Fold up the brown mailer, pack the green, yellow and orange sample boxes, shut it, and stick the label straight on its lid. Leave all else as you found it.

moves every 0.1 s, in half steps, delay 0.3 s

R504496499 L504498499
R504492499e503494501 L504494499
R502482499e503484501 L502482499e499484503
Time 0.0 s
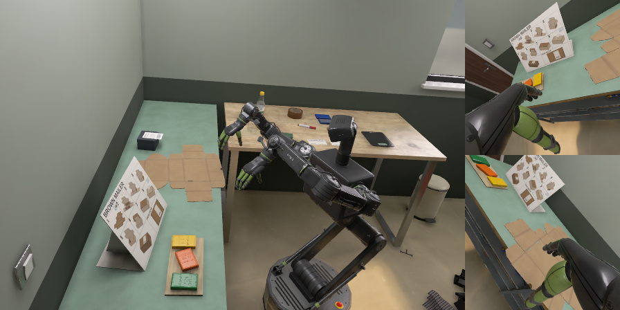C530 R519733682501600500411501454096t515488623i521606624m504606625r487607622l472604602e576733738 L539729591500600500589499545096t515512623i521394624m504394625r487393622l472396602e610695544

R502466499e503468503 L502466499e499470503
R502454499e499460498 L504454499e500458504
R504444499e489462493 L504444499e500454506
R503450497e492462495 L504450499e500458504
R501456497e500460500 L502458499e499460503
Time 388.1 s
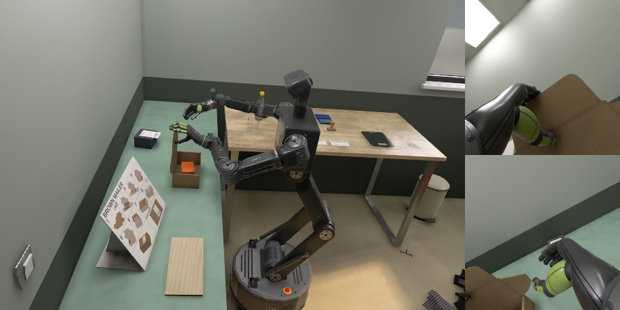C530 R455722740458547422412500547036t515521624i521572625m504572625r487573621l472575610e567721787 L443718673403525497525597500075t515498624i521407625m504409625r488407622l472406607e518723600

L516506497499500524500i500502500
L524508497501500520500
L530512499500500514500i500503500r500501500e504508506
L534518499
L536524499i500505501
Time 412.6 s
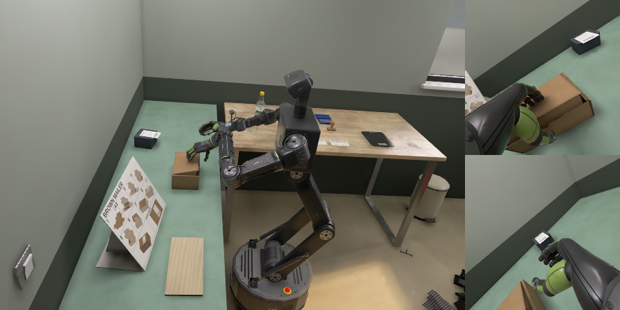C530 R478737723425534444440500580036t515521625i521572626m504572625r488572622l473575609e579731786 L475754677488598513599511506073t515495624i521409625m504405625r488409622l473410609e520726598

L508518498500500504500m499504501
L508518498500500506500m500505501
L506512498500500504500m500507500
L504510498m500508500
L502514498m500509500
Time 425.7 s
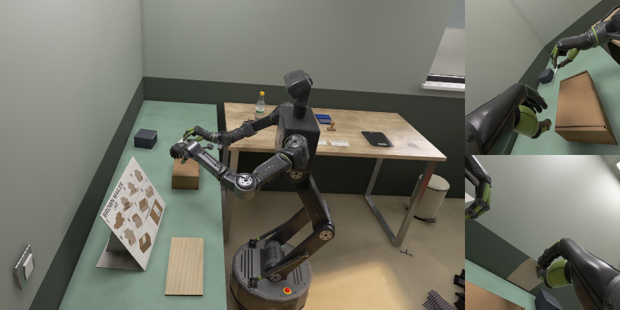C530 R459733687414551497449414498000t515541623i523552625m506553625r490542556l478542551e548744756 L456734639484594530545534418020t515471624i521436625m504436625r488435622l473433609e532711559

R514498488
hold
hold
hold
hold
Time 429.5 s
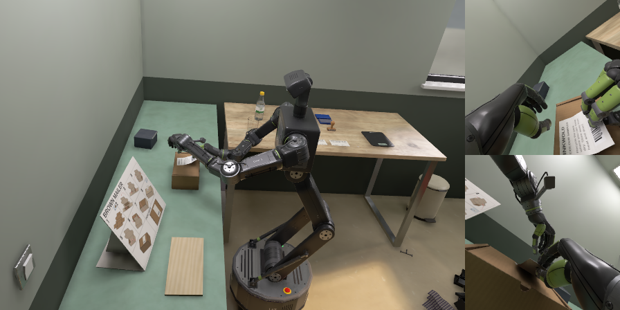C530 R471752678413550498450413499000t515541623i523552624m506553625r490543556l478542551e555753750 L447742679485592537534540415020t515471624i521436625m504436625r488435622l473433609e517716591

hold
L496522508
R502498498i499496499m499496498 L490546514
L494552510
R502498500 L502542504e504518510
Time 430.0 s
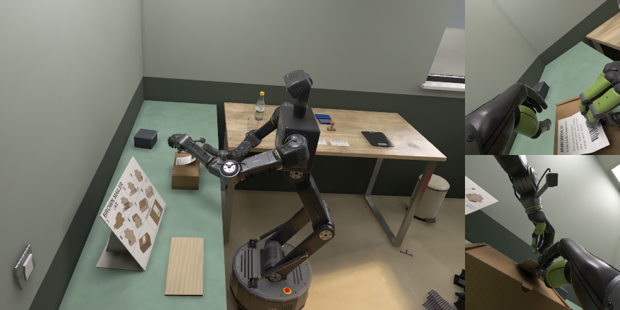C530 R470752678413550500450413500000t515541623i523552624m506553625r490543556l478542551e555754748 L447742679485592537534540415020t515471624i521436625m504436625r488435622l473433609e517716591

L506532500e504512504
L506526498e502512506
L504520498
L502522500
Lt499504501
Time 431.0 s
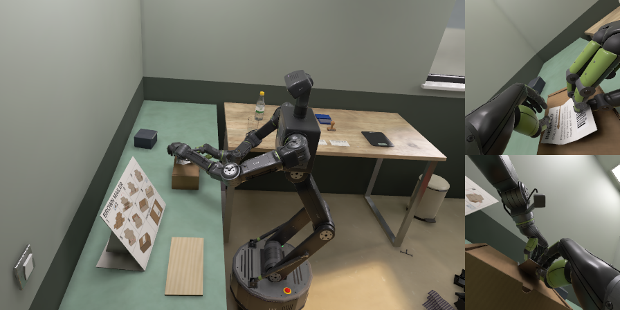C530 R470752678413550500450413500000t515541623i523552625m505552625r490543556l478542551e555754748 L446756680485591538534541415014t517465623i521436625m504436625r488435622l473433609e519722596

Rt500499500i500501500m500501500 Lt497514503
Rt500497500i500503500m500503500 Lt497514503
Rt500495500i500506500m500505500 Lt497515503
Rt500487500i500512500m500512500r500498504l500498504 Lt497516503
Rt500486500r500499503l500499503 Lt497517503
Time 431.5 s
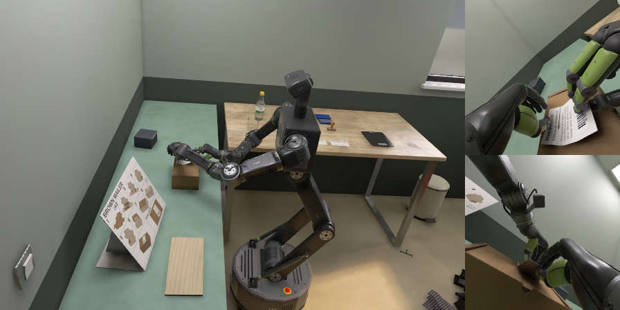C530 R470752678413550500450413500000t515540624i523553625m505553625r490543556l478542551e555754748 L446755681485591538533541415015t516466623i521436625m504436625r488435622l473433609e519722596

Rt500486500m501508500r500498507l501498506 Lt497517503
Rt500491500r500500504l501499502 Lt497518503
Ri501501501r500500504l501498504
Rr500500502 L504520498t497518502
Rt499500500r500500502 Lt497519502
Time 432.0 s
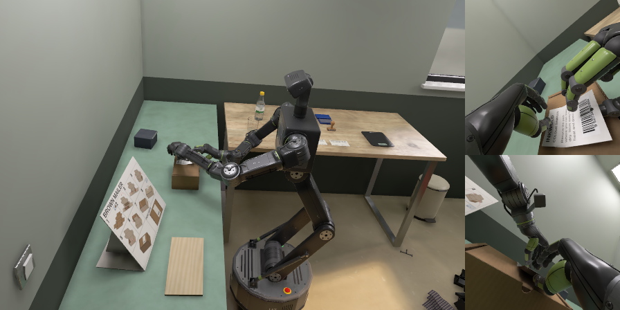C530 R470752678413550500450413500027t515524624i523565625m506565625r490541561l478540555e555754748 L446755681485591539533542415017t516468624i521436625m504436625r488435622l473433609e518722596

Rt500501500r500500502l500500502
Rt500503500r500500502 Lt497520502
Rt500503500r500499501
Rt500504500r500499501 Lt497521502
R504498500t500503500 Lt497521502
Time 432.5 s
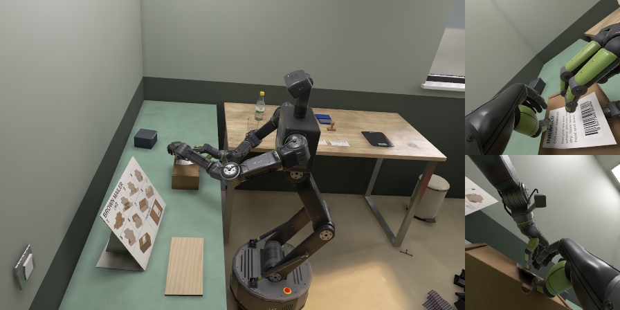C530 R470752678413550500450413500030t515521624i524566626m506566625r490541565l479539559e555754748 L446755681485591539533542415018t515468624i521436625m504436625r488435622l473433609e518722596

R506498500t500503500
R510496500t499502500 Lt497522502
R514494500t499502500
R518494499
R524492501 Lt496522501
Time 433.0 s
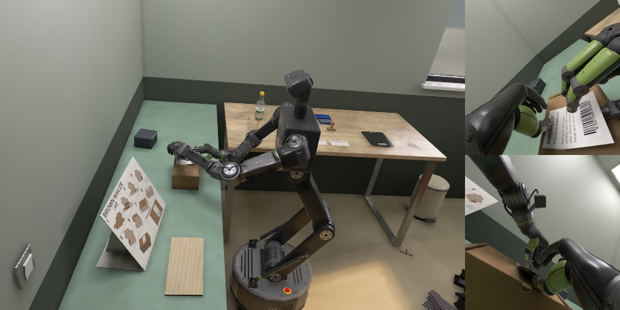C530 R470752678413550500450413500025t516526624i524566626m506566625r490540566l478539559e555754748 L446755681485591539533542415018t515469624i521436625m504436625r488435622l473433609e518722596

R534488501
R538484507
R527476535e515488540
R512466570e516468567
R503462588e521456581 Lt497520502
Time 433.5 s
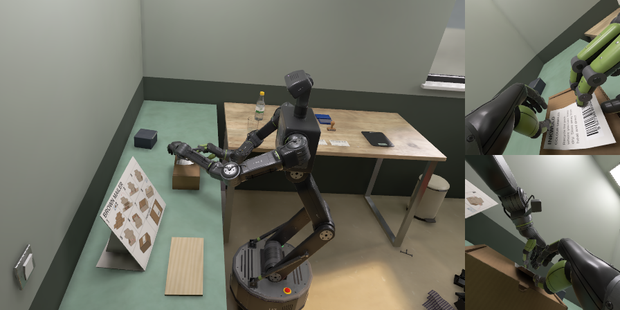C530 R477750678413550500450413500023t515528624i524566626m506566625r490540566l478539559e559755750 L446755681485591539533542415021t514472624i521436625m504436625r488435622l473433609e518722596

R503462590e525450583 Lt497519502
R501464580502494496500e525438585
R496466568504484488500
R494470560505478484500 Lt498518502
R494474554505474480500
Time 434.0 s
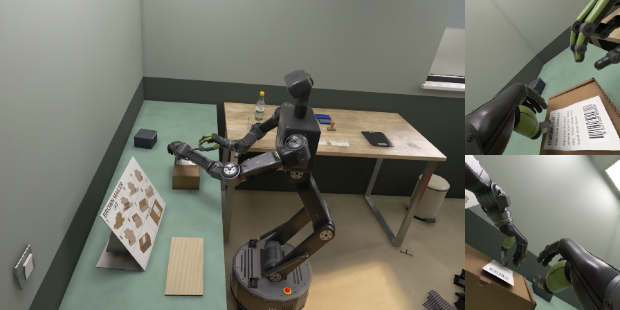C530 R480742696414550500450414500023t515528624i524566626m506566625r490540566l478539559e563746767 L446755681485591539533542415021t515472624i521436625m504436625r488435622l473433609e518722596

R494474550505472478500 Lt498517502
R494472550505472478500
R494474550505472478500
R494474550505474480500 Lt498516502
R495478542505476482500
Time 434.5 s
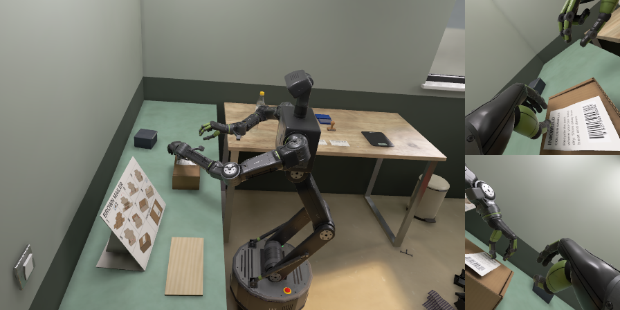C530 R479735713426565484437424483023t515528624i524566626m506566625r490540566l478539559e573717790 L446755681485591539533541415021t515472624i521436625m504436625r488435622l473433609e518722596

R495482534503480484500
R495482528504482486500 Lt498516502
R497484522502488492500
Lt498515502
hold
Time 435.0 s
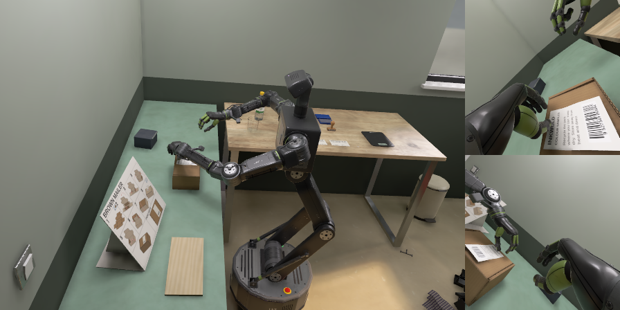C530 R478730725443577473431436465023t515528624i524566626m506566625r490540566l478539559e579700796 L446755681485591538533541415020t515471624i521436625m504436625r488435622l473433609e518722596

R500498496500500498500
hold
Lt498515502
hold
Lt498514502
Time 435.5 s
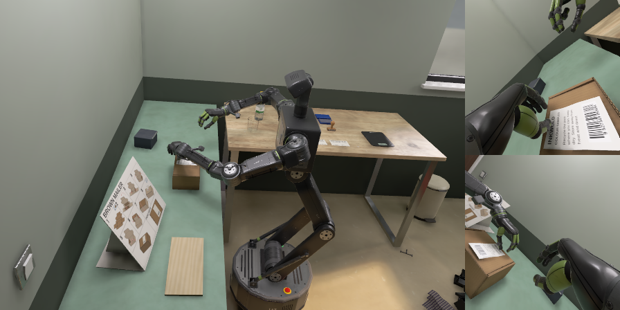C530 R478728727446579471431438462023t515528624i524566626m506566625r490540566l478539559e580698796 L446755681485591538533541415020t515471624i521436625m504436625r488435622l473433609e518722596

R500500498
R498500496
R498500494
hold
hold
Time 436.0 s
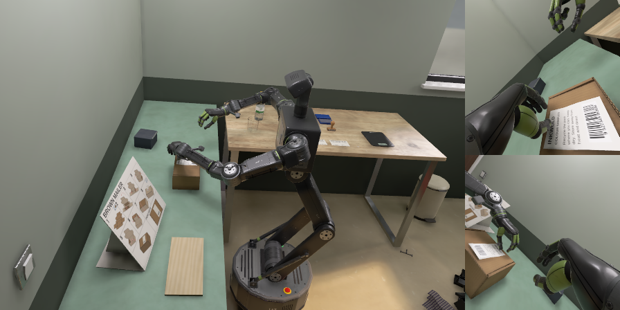C530 R477728727446579471431438462023t515528624i524566626m506566625r490540566l478539559e580698796 L446755681485591538533541415020t515471624i521436625m504436625r488435622l473433609e518722596

L502520496
L502508496
L502496496t498514502
L502484496t498513502
L510476494
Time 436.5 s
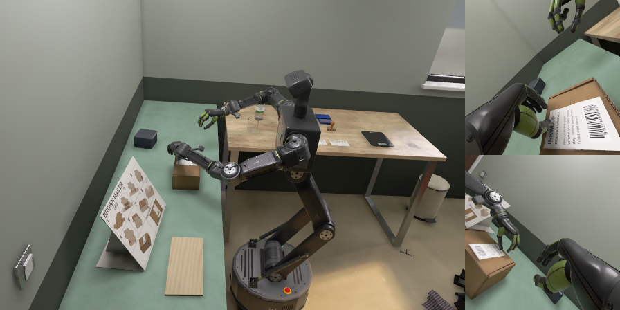C530 R477729727446579471431439463023t515528624i524566626m506566625r490540566l478539559e579698796 L446755681485591538533541415020t515471624i521436625m504436625r488435622l473433609e518722596

L546480496500498500500t499504500
L578494497500496500500t501491499
L568514500t502488498e516508453
L536522501
L512524500
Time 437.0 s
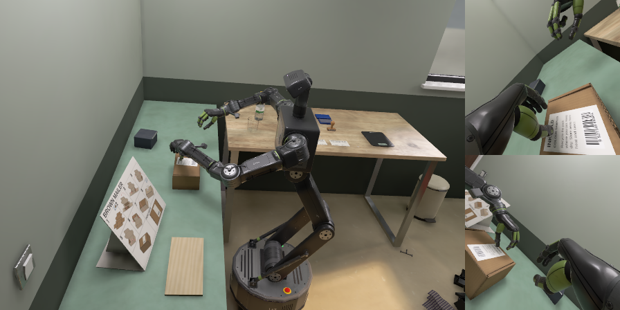C530 R477728727446579471431439462023t515528624i524566626m506566625r490540566l478539559e580698796 L454752681485592537535540415031t513482626i521436625m504436625r488435622l473433609e520721587

L502520498t500498500
L502512498
hold
L500500500t499504501
L502490500
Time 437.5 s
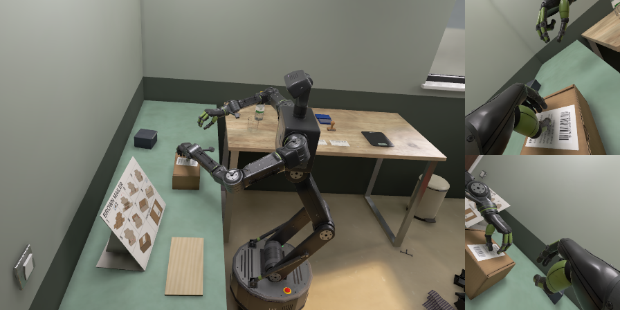C530 R477728727446579471431439462023t515528624i524566626m506566625r490540566l478539559e580698796 L459755681485591538535541416018t516469623i521436625m504436625r488435622l473433609e522723585

L506480500t499505501
L514472498
L536480499t501500500
L554494502t500499500
L544512501
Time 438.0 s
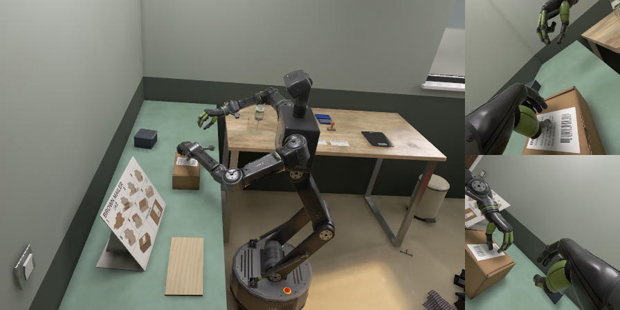C530 R477729727446579471431439463023t515528624i524566626m506566625r490540566l478539559e579698796 L460753681485592537535540415021t515472624i521436625m504436625r488435622l473433609e521722584

L522524501t500499500
L508526500500500500500
L504518500
L502512498
L502510498
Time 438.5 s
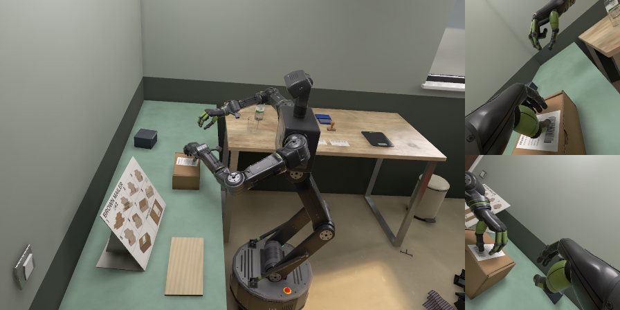C530 R477728727446579471431439462023t515528624i524566626m506566625r490540566l478539559e580698796 L468755682485591538535541416019t515470624i521436625m504436625r488435622l473433609e524723580

L502500498t500504500
L502488500t500505501
L502468500
L502452498e490472496
L504462496t500499500
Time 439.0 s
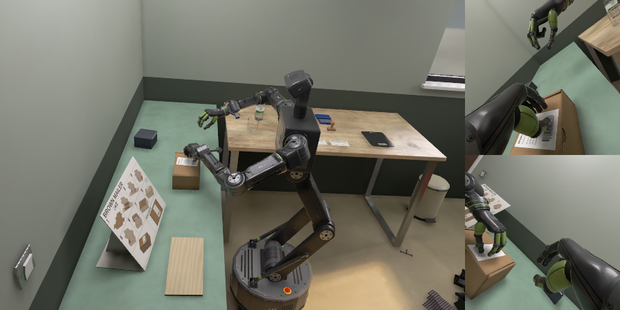C530 R477729727446579471431439463023t515528624i524566626m506566625r490540566l478539559e579698796 L468755682485592537535540415020t515471624i521436625m504436625r488435622l473433609e524723580

hold
hold
hold
hold
L502498498
L502498496
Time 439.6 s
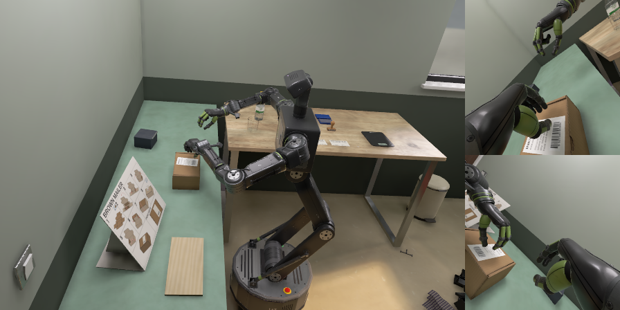C530 R477728727446579471431439462023t515528624i524566626m506566625r490540566l478539559e580698796 L468749682485591537535540415021t515472624i521436625m504436625r488435622l473433609e523719579

hold
R502498498
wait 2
L509472468
L516446435
L517438421502496502500
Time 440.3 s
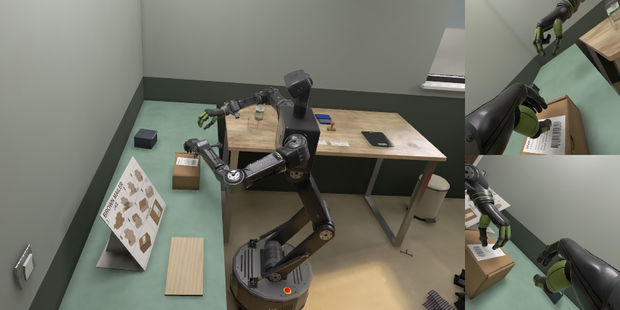C530 R477729727446579471431439462023t515528624i524566626m506566625r490540566l478539559e580698796 L468749682485591537535540415021t515472624i521436625m504436625r488435622l473433609e523719579

L519450425502490502500
L520468429504480504500
L522482433506470506500
L524488435508466508500
L526488435508466508500
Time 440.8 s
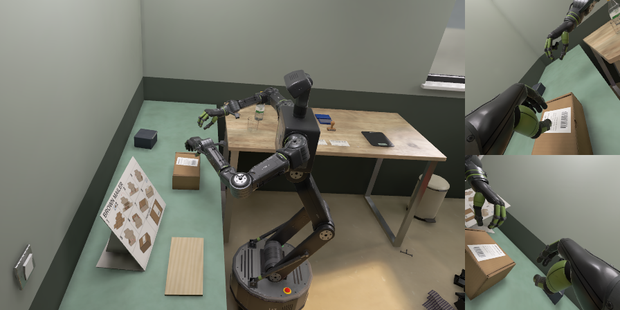C530 R477728726446579471431439462023t515528624i524566626m506566625r490540566l478539559e580698796 L472736663479590537541543419021t515472624i521436625m504436625r488435622l473433609e531714562

L526490435508468506500
L524490435506466508500
L522490435506466508500
L522488435508466508500
L522490435508466508500
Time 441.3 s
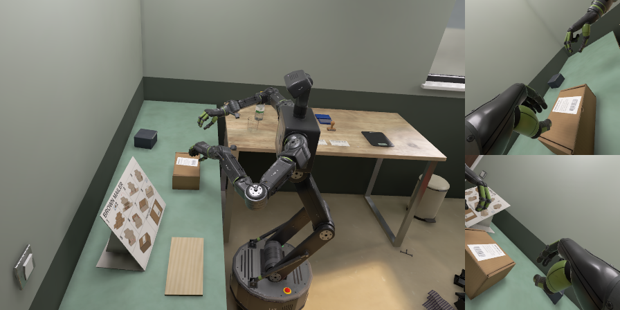C530 R477728727446579471431439462023t515528624i524566626m506566625r490540566l478539559e580698796 L478734645461586534560551439021t515472624i521436625m504436625r488435622l473433609e547718548

L524490437506466508500
L524490437506466506500
L520490441506468506500
L513494464504480504500
hold
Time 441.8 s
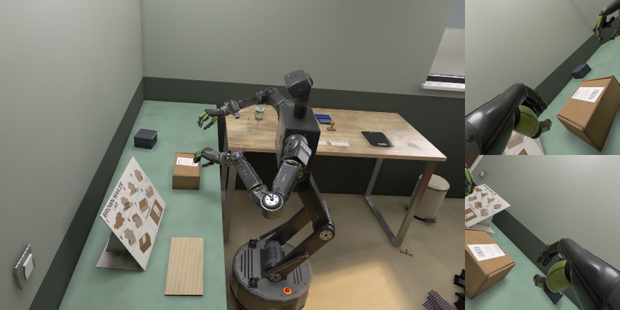C530 R477728726446579471431439462023t515528624i524566626m506566625r490540566l478539559e579698796 L483731628446580525572560465021t515472624i521436625m504436625r488435622l473433609e562719540

hold
hold
hold
L504498498
hold
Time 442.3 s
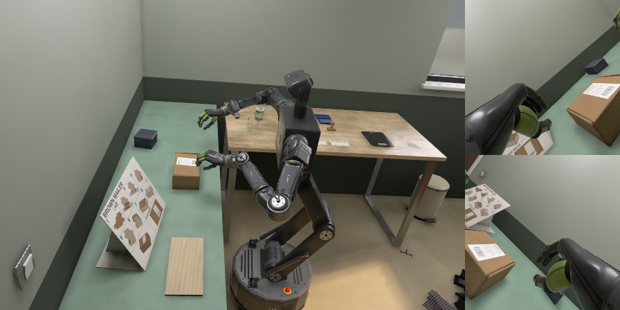C530 R477729727446579471431439462023t515528624i524566626m506566625r490540566l478539559e579698796 L484730623443579522574561472021t515472624i521436625m504436625r488435622l473433609e566719538

hold
hold
R502498500
hold
hold
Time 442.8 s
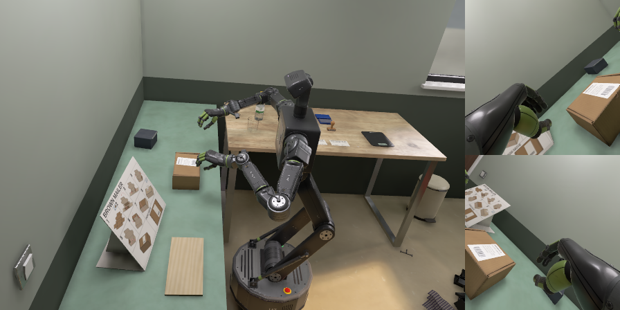C530 R477728726446579471431439462023t515528624i524566626m506566625r490540566l478539559e579698796 L484730623443579522574561472021t515472624i521436625m504436625r488435622l473433609e566719538

hold
hold
hold
hold
hold
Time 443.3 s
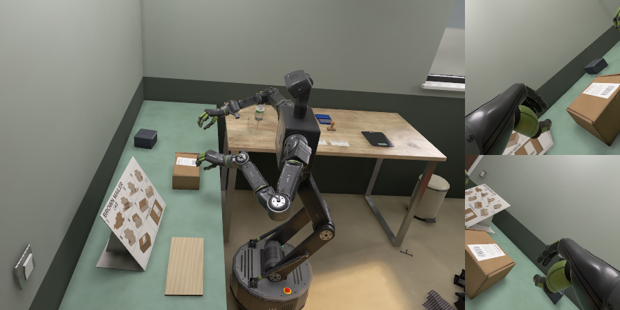C530 R477728727446579471431439462023t515528624i524566626m506566625r490540566l478539559e579698796 L484730623443579522574561472021t515472624i521436625m504436625r488435622l473433609e566719538

done
